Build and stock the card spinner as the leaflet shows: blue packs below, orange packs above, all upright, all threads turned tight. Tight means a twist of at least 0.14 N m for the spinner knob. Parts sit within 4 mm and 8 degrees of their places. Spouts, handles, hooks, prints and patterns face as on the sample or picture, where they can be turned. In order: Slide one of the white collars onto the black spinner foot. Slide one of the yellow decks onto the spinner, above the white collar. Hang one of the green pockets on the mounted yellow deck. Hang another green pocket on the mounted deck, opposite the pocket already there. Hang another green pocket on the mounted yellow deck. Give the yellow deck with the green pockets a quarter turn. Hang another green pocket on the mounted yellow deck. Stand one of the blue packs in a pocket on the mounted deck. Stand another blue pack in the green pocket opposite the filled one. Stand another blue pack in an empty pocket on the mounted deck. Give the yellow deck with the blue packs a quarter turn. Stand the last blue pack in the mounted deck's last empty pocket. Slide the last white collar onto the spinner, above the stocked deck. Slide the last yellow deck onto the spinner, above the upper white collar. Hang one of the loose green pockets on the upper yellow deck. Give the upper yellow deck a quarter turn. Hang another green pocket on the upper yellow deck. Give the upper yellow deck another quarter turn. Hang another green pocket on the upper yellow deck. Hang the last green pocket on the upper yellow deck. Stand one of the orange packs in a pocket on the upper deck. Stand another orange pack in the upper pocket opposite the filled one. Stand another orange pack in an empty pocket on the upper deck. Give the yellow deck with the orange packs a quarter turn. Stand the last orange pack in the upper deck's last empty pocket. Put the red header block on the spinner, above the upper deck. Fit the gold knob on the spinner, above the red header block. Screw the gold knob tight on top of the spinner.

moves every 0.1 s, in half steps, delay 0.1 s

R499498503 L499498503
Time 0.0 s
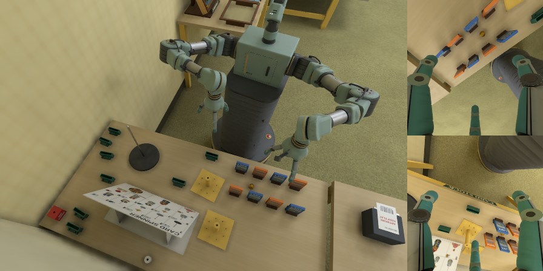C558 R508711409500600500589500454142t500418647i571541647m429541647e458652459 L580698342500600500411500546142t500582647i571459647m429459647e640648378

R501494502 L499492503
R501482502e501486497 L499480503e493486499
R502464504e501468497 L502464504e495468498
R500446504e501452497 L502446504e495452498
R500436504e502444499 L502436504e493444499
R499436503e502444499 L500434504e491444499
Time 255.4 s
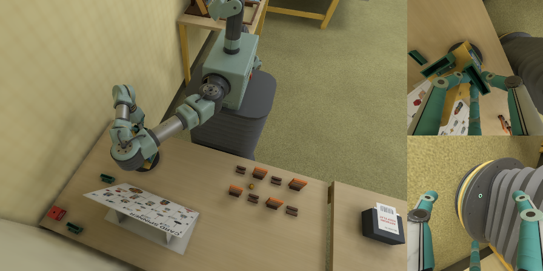C558 R574852505496587451433461437142t500418647i571541647m429541647e576731530 L416716395501600498535501594020t500521646i514490645m486490645e435655328

L501508498i497504498
L502510500
L502510500
L500510500
L502510500
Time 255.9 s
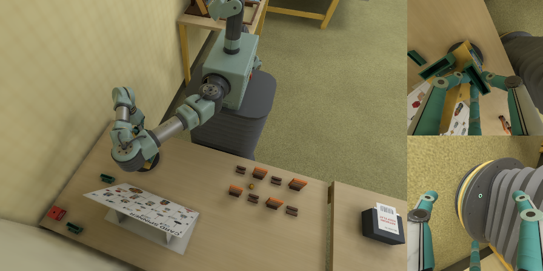C558 R574852505496587451433461437142t500418647i571541647m429541647e576731530 L415718394501600498535501594020t500521646i513490645m486490644e435656328

L502510501
L502510501
hold
hold
L502496500
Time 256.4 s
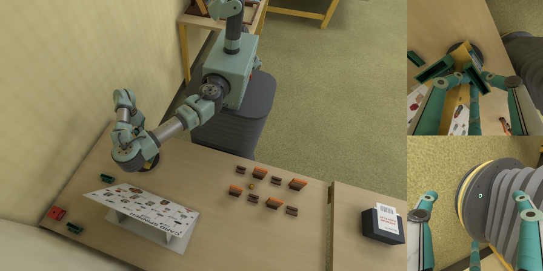C558 R574852505496587451433461437142t500418647i571541647m429541647e576731530 L415721394501600498535501594020t500521646i513490644m486490644e435657328

hold
hold
hold
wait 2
L497498503500488500500
L491498504500474500500
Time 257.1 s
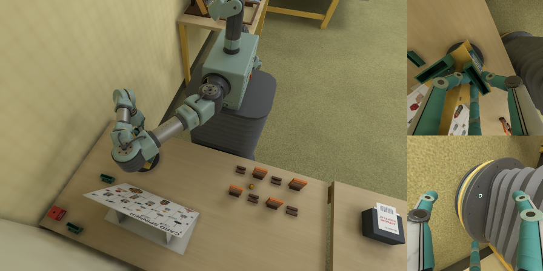C558 R574852505496587451433461437142t500418647i571541647m429541647e576731530 L415720394501600498535501594020t500521646i513490644m486490644e435657328

L484498504500460500500
L480498503500452500500
L476498502500446500500
L475498500500442500500
L472496497500438500500
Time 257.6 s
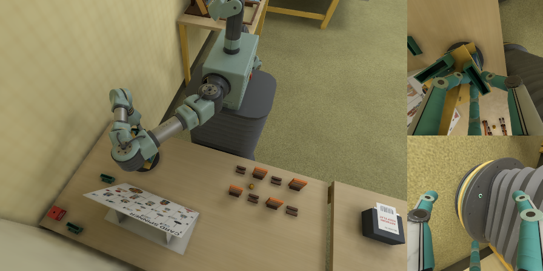C558 R574852505496587451433461437142t500418647i571541647m429541647e576731530 L411720395502600499506501600020t500521646i513490644m486490644e433658329

L471498493500436500500
L473498490500434500500
L474498488500432500500
L475498484500432502500
L477498481500432502500
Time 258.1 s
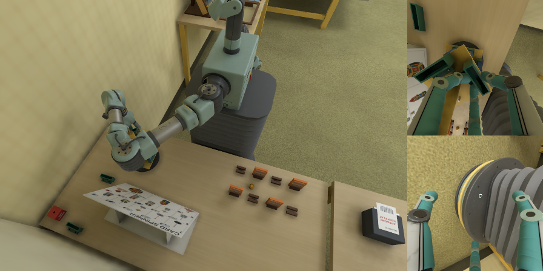C558 R574852505496587451433461437142t500418647i571541647m429541647e576731530 L404720393503600500451501587020t500521646i513490644m487490644e433661330

L480498478498436500500
L482496478500438500500
L486498479500442500500
L488496478500446500500
L493498481498454500500
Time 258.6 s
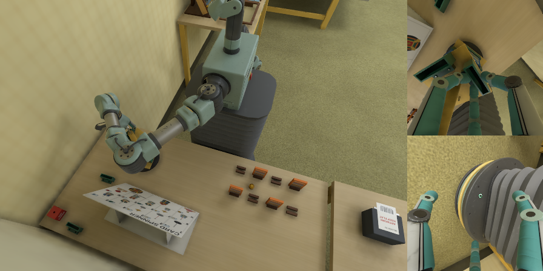C558 R574852505496587451433461437142t500418647i571541647m429541647e576731530 L400720389502600501418501557020t500521646i513490644m487490644e435662328

L496498483500462500500
L498498490500476500500
hold
hold
hold
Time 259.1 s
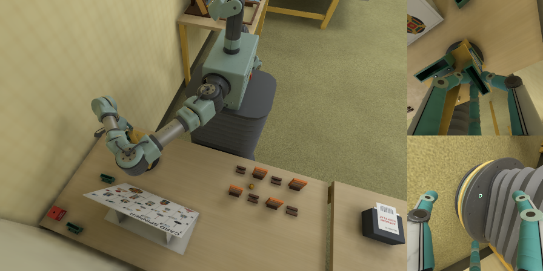C558 R574852505496587451433461437142t500418647i571541647m429541647e576731530 L398721385502600501406502533020t500521646i513490644m487490644e436663327

Lt500497499i499502499m501502499
Lt500501500i499500500m500501500
Lt500502500i501499500m499499500
Lt500502500i503499500m497499500
Lt500503500i504498500m496498500
Lt500504500i507497501m494498501
Lt500504500i507498502m493498502
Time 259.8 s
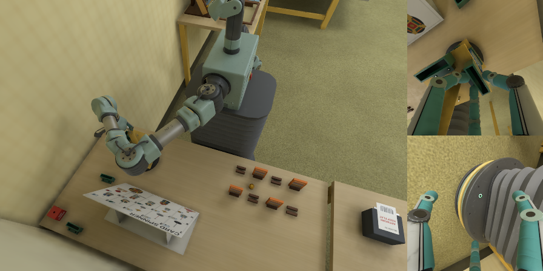C558 R574852505496587451433461437142t500418647i571541647m429541647e576731530 L398721386502600501406502533027t500524647i516488645m484488644e436662327

Li506499502m494499502
Li504499501
Li503500500m497500500
Li502500500m498500500
hold
L502496500
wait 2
L502478500t500503500i503498500m497498500
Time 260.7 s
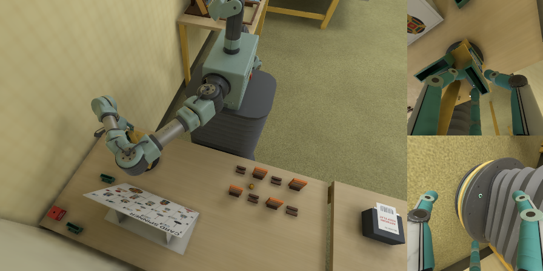C558 R574852505496587451433461437142t500418647i571541647m429541647e576731530 L398720386502600501406502533039t500528647i524486646m476486646e436662327

L500460498500502500500
L476448487500514502500
L449452476500528502500
L420456460500542502500
L405466452500552500500
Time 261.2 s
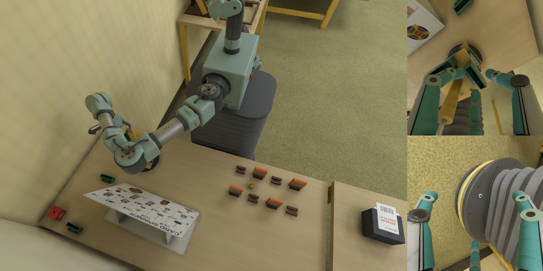C558 R574852505496587451433461437142t500418647i571541647m429541647e576731530 L392712383502600501410501543045t500531647i526485646m473485646e435658328

L403490442500562502500
L410520438499568502500
L428552436499574504500
L447572437499578504500
L472586439500582502500
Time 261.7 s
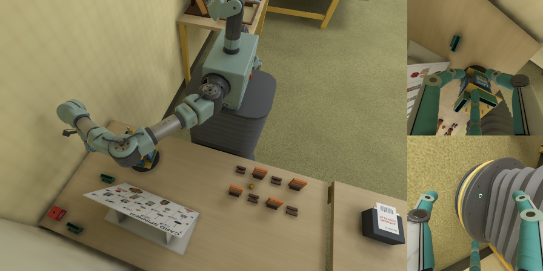C558 R574852505496587451433461437142t500418647i571541647m429541647e576731530 L373713371502600501438500578045t500531647i527485646m473485646e431656332

L492588442499582502500
L507586447499582502500
L513584451499578504500
L505578453500568502500
L494572452500558502500
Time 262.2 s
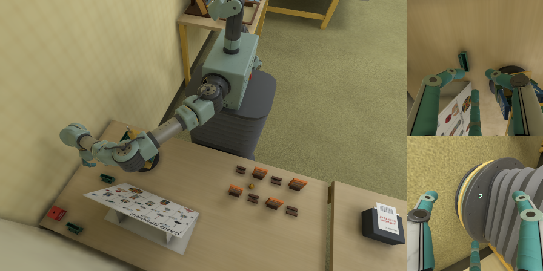C558 R574852505496587451433461437142t500418647i571541647m429541647e576731530 L370734358500600500497500600045t500531647i527485646m473485646e433663330

L485560458500544502500
L483550467499534502500
L489538480
L496528491500508500500
L502514500
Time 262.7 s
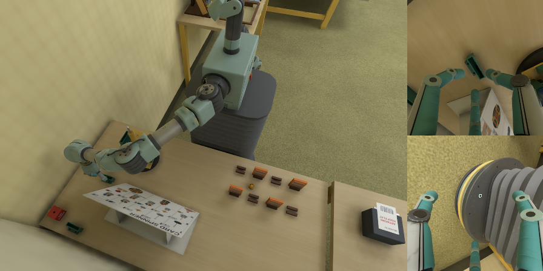C558 R574852505496587451433461437142t500418647i571541647m429541647e576731530 L367749349500600500531500595045t500531647i527485646m473485646e432669332

L502504501
hold
hold
hold
L502510501498498500500
L504526501
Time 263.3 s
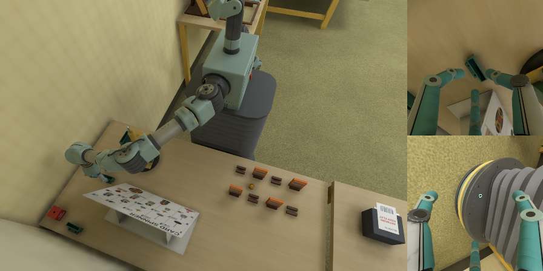C558 R574852505496587451433461437142t500418647i571541647m429541647e576731530 L367751349500600500531500595045t500531647i527485646m473485646e432670332

L504540501498496500500
L502542501
L502536501
L502526501
L502514500
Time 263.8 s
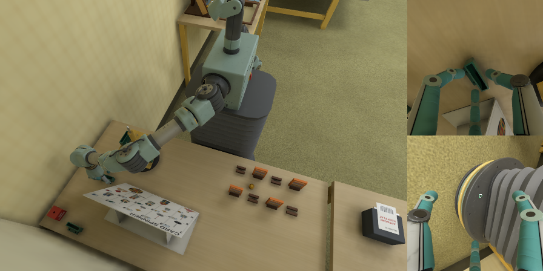C558 R574852505496587451433461437142t500418647i571541647m429541647e576731530 L367759349500600499529501596045t500531647i527485646m473485646e431674335

hold
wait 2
Lt500492500i493504500m507504500
Lt500488500i490506500m510506500
Lt500489500i490506500m510506500
Lt500497499i496502499m504502499
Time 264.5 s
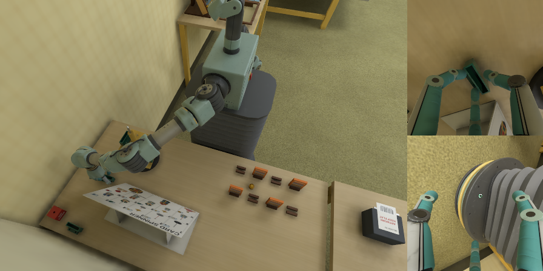C558 R574852505496587451433461437142t500418647i571541647m429541647e576731530 L367761349500600499529501596033t500524647i522487647m478487647e431675335

Lt500495497i494504496m506504496
Lt500494496i494505496m506504496
Lt500492497m505505497
Lt500493498i495504498m505504498
hold
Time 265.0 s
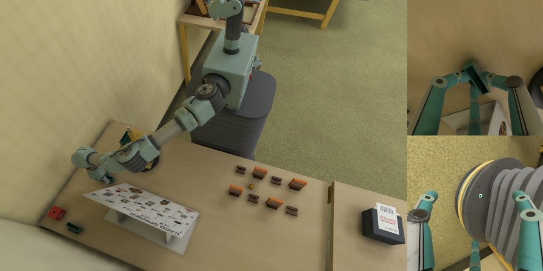C558 R574852505496587451433461437142t500418647i571541647m429541647e576731530 L367761349500600499529501596022t500521646i515490645m485490644e431675335

hold
hold
L502474501
L504450501500502500500
L517420502500506500500
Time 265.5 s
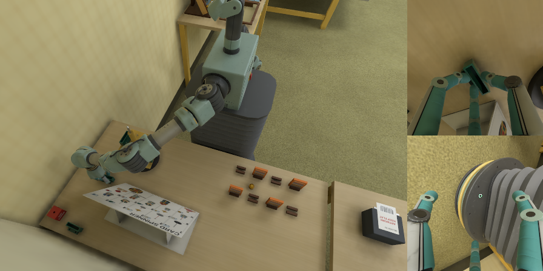C558 R574852505496587451433461437142t500418647i571541647m429541647e576731530 L367760349500600499529501596021t500521646i514490644m486490644e431675335

L535404501500514500500
L563388503500522500500
L583380504500532500500
L598378506500538500500
L603378507500540500500
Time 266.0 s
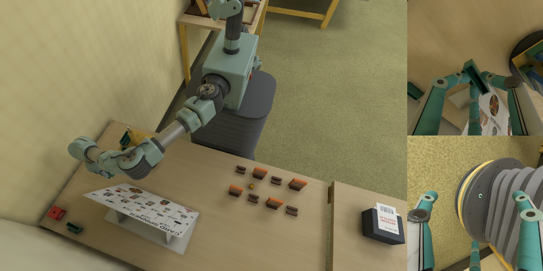C558 R574852505496587451433461436142t500418647i571541647m429541647e576731530 L376739349499600499541501591020t500521646i514490644m486490644e440663323

L604380513500542498500
L604380519500544498500
L602382530500548498500
L600384537500552498500
L599390547500558498500
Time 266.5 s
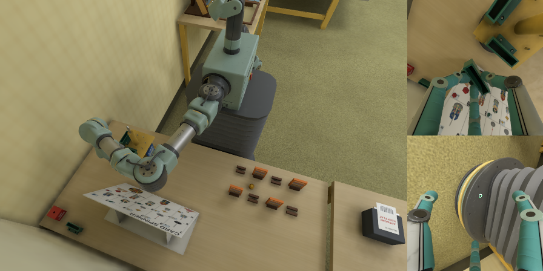C558 R574852505496587451433461437142t500418647i571541647m429541647e576731530 L402709353498600499572502569020t500521646i514490644m486490644e458654309

L594400555500566498500
L584424563500576498500
L570454565500584498500
L553494565500590498500
L540528562500588498500
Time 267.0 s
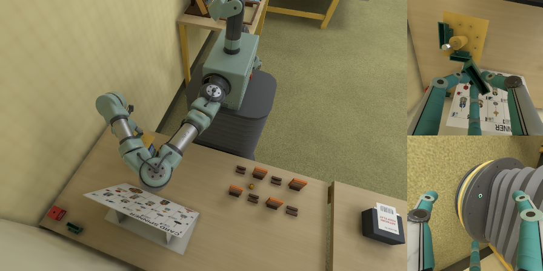C558 R574852505496587451433461437142t500418647i571541647m429541647e575731530 L420692365498600499596502527020t500521646i514490644m486490644e459652309

L529564550500574498500
L518584537500556500500
L510586522500540500500
L506574515500528500500
L504556509500516500500
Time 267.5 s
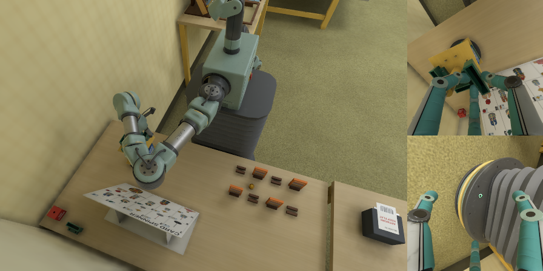C558 R574852505496587451433461437142t500418647i571541647m429541647e575731530 L425706375498600500596502473020t500521646i514490644m486490644e454654312

L503540503
L502520501
hold
hold
hold
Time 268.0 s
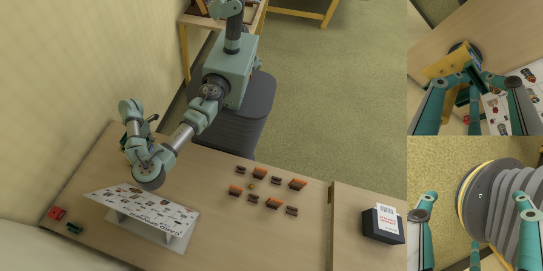C558 R574852505496587451433461437142t500418647i571541647m429541647e576731530 L426715376498600500594502466020t500521646i514490644m486490644e454656312

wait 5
L500498500500502500500
L496500499e499494502
Re500500500 L494504500e497494503
L492504500500502500500
L494506501
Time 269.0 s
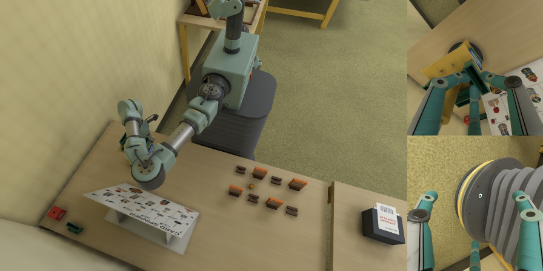C558 R574852505496587451433461437142t500418647i571541647m429541647e575731530 L424716376498600500594501465020t500521646i514490644m486490644e453655312

L498506500
L500508500
L502510500
L502510500
L502510500
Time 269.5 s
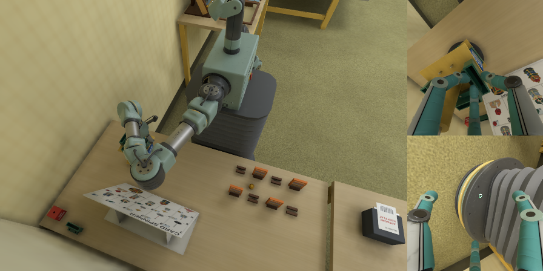C558 R574852505496587451433461437142t500418647i571541647m429541647e576731530 L424718376499600500593501464020t500521646i514490644m486490644e453656312

L502510500
L502510500
L502508500
L502504500
hold
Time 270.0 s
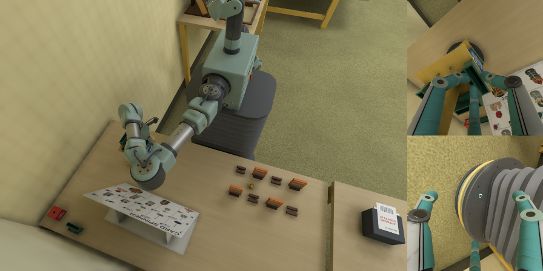C558 R574852505496587451433461437142t500418647i571541647m429541647e576731530 L424721376499600500593501464020t500520646i513490644m486490644e453657312

hold
L502498500t500497499i498502499m501502499
Lt500499500i500501500m500501500
L502496500t500501500i501499500m499499500
Lt500503500i503499500m498499500
Lt500504500i504498500m496498500
Lt500505500i506498501m494498501
Lt500504500i506498502m494498502
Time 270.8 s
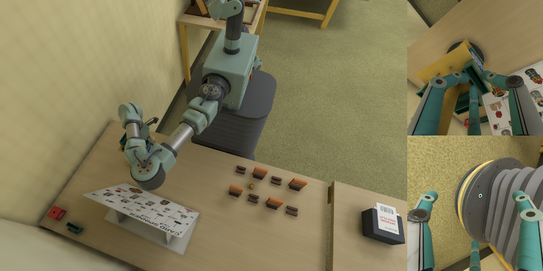C558 R574852505496587451433461437142t500418647i571541647m429541647e576731530 L424721376499600500593501464026t500524647i516488644m484488644e453657312

Li506499502m495499502
Lm496499501
L502494501t500503500i505498500m495498500
L502478501t500503500i504498500m495498500
L503458495500498500500t500503500
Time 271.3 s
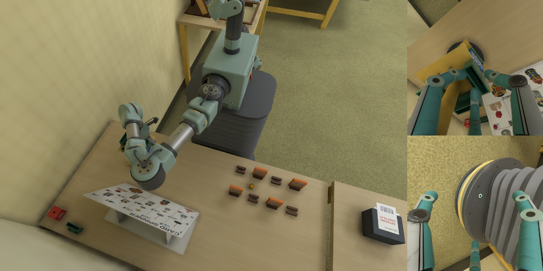C558 R574852505496587451433461437142t500418647i571541647m429541647e576731530 L424720376499600500593501464041t500529647i524486646m476485646e453656312

L507444471499482502500i502499500
L511440444495464505500
L513436420494448508500i501500500
L510436409494442508500
L500444409494444508500
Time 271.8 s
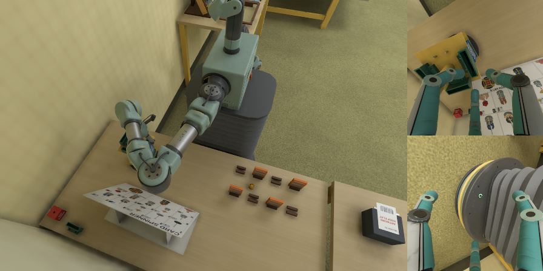C558 R574852505496587451433461437142t500418647i571541647m429541647e576731530 L425708366495600497599504487046t500531647i527484646m473484646e464655306

L486456419496452507500
L471472435495464505500
L465484451497474505500
L474492471497486503500
L489496488498494500500
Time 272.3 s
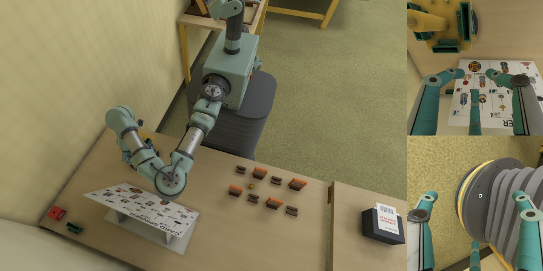C558 R574852505496587451433461437142t500418647i571541647m429541647e576731530 L421700350493599492598508517046t500531647i527484646m473484646e470656304

hold
hold
hold
hold
hold
B505499502
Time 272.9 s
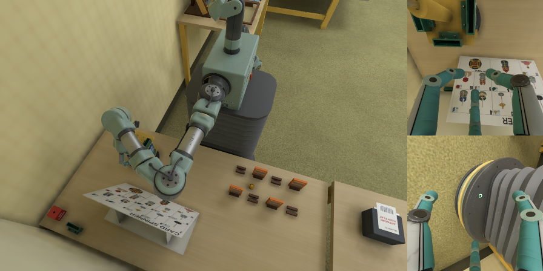C558 R574852505496587451433461437142t500418647i571541647m429541647e576731530 L419700349493599491598509520046t500531647i527484646m473484646e470655304

B513497506
L500498502 B524494511
B534492515
B543490518
B550488522
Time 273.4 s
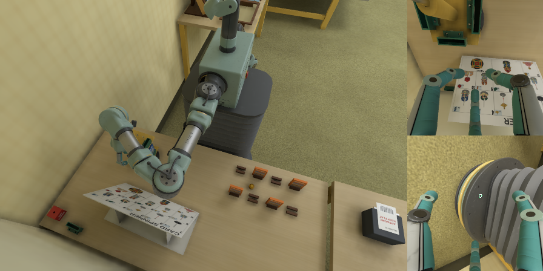C558 R563852512497587451435461434142t500418647i571541647m429541647e560731539 L414700351493599491597509523046t500531647i527484646m473484646e464655309

B556487525
B561486527
B564486528
B566485529
B567486529
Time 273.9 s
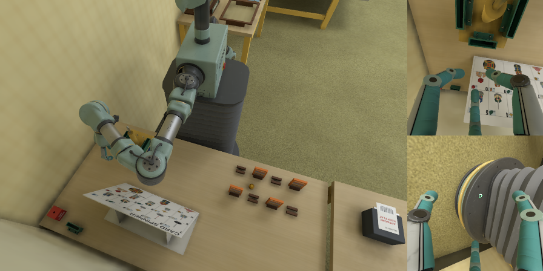C558 R532852529501587451441461429142t500418647i571541647m429541647e531731554 L397700356494599491595509531046t500531647i527484646m473484646e453655317

B565486529
B562486528
B557487525
B551488522
B543490519
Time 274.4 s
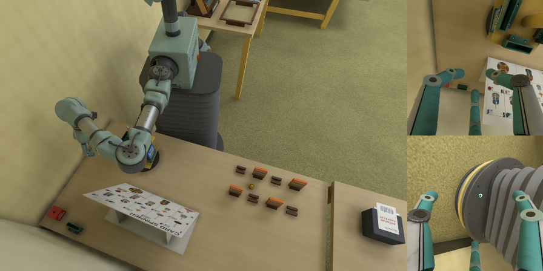C558 R491852547507587451449461423142t500418647i571541647m429541647e484731573 L375700360495599490591509541046t500531647i527484646m473484646e434656328

B535492516
B526494512
B516496507
B507498503
hold
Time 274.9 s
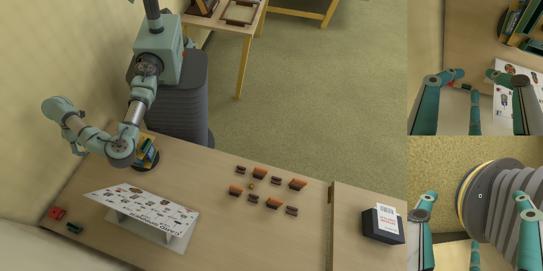C558 R473852553509587452453461421142t500418647i571541647m429541647e468731577 L366700361496599490589508545046t500531647i527484646m473484646e428656331

hold
hold
hold
L494500498500496500500
L483510474498480504500
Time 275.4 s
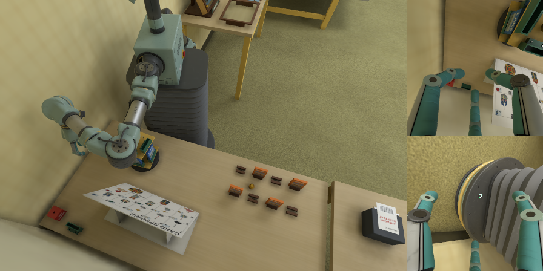C558 R474852553509587452453461421142t500418647i571541647m429541647e468731577 L366700361495599490589509545046t500531647i527484646m473484646e427655331

R502498500 L471522443494460508500
L464534415494444512500
L464538399492436514500
R502500500 L465546387494436514500
L463550377494440516500
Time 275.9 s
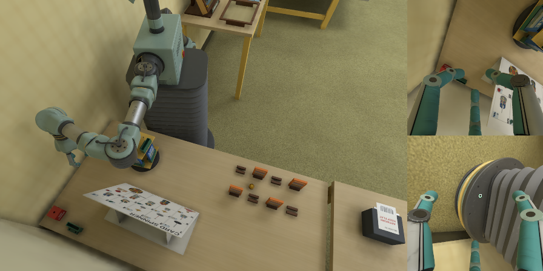C558 R473852553509587452453461421142t500418647i571541647m429541647e468731577 L360706348494599485570515570046t500531647i527484646m473484646e428656331

L463558373494450514500
L463564369494462512500
L463570371496476508500
L463574371498486506500
L465576377
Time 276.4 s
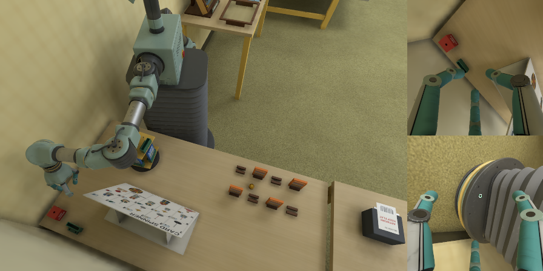C558 R474852553509587452453461421142t500418647i571541647m429541647e468731577 L351720318492597478538523589046t500531647i527484646m473484646e425657331

L467578383
L472576399498500502500
L476572419e421522522
L485568448
L491562472
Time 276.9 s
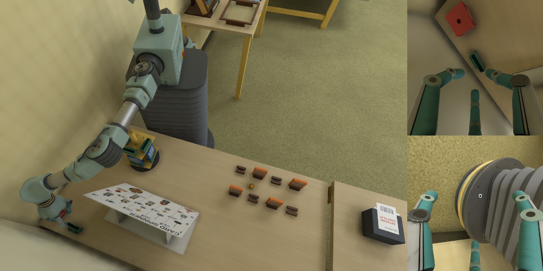C558 R473852553509587452453461421142t500418647i571541647m429541647e468731577 L343741291492597478535523591046t500531647i527484646m473484646e406662336

L498552492
L500538500
L502520502
hold
hold
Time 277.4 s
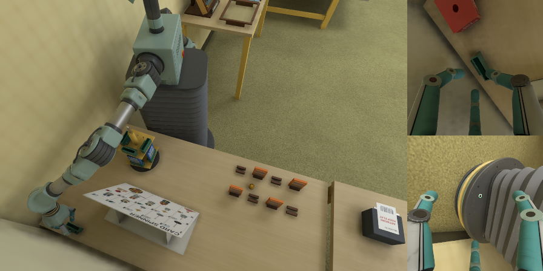C558 R473852553509587452453461421142t500418647i571541647m429541647e468731577 L342751289491597478535524590046t500531647i527484646m473484646e402666338

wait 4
L502494502
hold
hold
hold
L504510502
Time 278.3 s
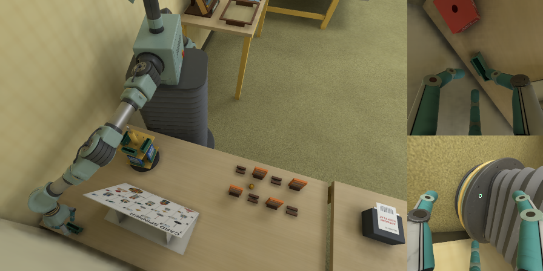C558 R473852553509587452453461421142t500418647i571541647m429541647e468731577 L342750289491597477535524590046t500531647i527484646m473484646e402666338

L508524502
L508538502
L506542500
L504536500
L502526502
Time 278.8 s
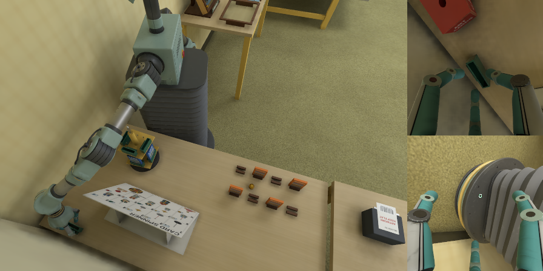C558 R473852553509587452453461421142t500418647i571541647m429541647e468731577 L343758289491597477535524590046t500531647i527484646m473484646e401669339

L502512502
hold
hold
hold
Lt500491500i493504500m507504500
Lt500488500i490506500m510506500
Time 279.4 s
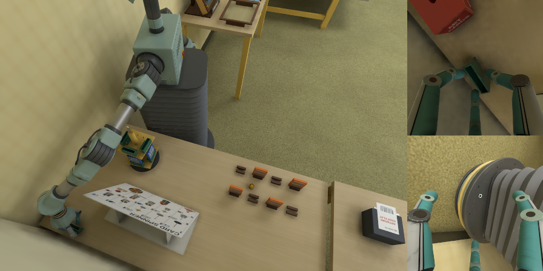C558 R473852553509587452453461421142t500418647i571541647m429541647e468731577 L343761289491597477535524590045t500531647i527485646m473484646e399672340

Lt500489500i490506500m510506500
Lt500497499i496503499m504503499
Lt500495497i494504496m506504496
Lt500494497i494504496m506504496
Lt500492497i493505497m506505497
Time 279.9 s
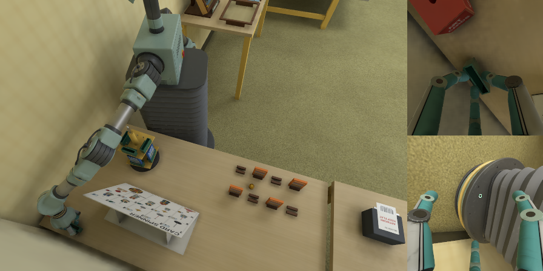C558 R473852553509587452453461421142t500418647i571541647m429541647e468731577 L343761289491597478535524590024t500522646i516490645m484489645e399672340

Li495504498
Li497504499m503504499
Li497504499m503504499
hold
hold
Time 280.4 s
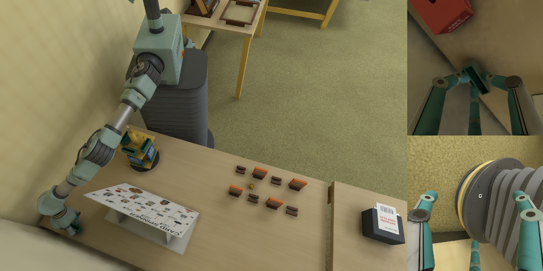C558 R473852553509587452453461421142t500418647i571541647m429541647e468731577 L343761289491597477535524590021t500521646i514490645m486490645e399672340

L502478502
L500456506
L498432520
L493416536
L489398552
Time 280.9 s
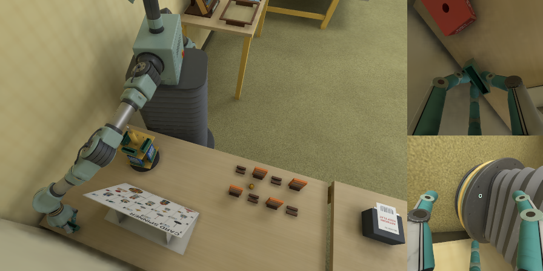C558 R473852553509587452453461421142t500418647i571541647m429541647e468731577 L343751292491597477535524590021t500521646i514490645m486490645e404665337

L485384562
L484378570
L486378578
L494386590
L502398602
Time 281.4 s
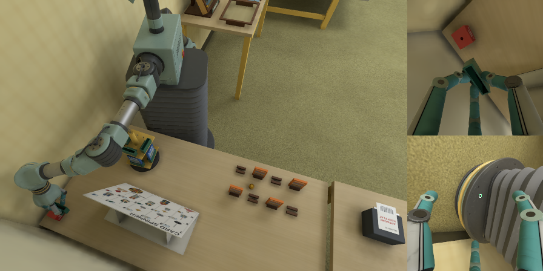C558 R474852553509587452453461421142t500418647i571541647m429541647e468731577 L339727306491597477535525590021t500521646i514490645m486490645e412658334

L515420616
L523440627
L531462629500502498500
L533476623
L531488611502502498500
